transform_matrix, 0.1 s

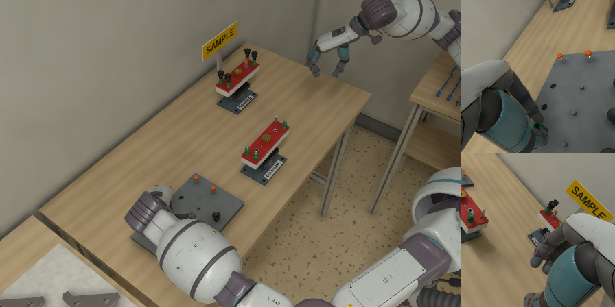R 679 -36 239, 0 0 -100, 83 56 0, 40, tips 22 27 153, 34 88 155, 9 89 154. L 706 647 69, 3 -3 -100, -79 61 -5, 0, tips 21 -43 153, 24 -73 155, 9 -55 82. Camera 92 997 1123, 47 -47 -75, -71 -71 0
right matrix: -0.559 0.829 -0.004 0.679 0.829 0.559 0.000 -0.036 0.002 -0.003 -1.000 0.239; gripper: 0.040; thumb: 0.022 0.027 0.153; index: 0.034 0.088 0.155; middle: 0.009 0.089 0.154
left matrix: -0.608 -0.793 0.034 0.706 -0.794 0.607 -0.035 0.647 0.007 -0.048 -0.999 0.069; gripper: 0.000; thumb: 0.021 -0.043 0.153; index: 0.024 -0.073 0.155; middle: 0.009 -0.055 0.082

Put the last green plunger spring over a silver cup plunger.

right gripper: 0.041; thumb: 0.022 0.028 0.153; middle: 0.009 0.089 0.155
left matrix: -0.663 -0.748 0.032 0.718 -0.749 0.662 -0.037 0.605 0.006 -0.049 -0.999 0.089; thumb: 0.022 -0.048 0.152; index: 0.024 -0.068 0.154; middle: 0.009 -0.054 0.082
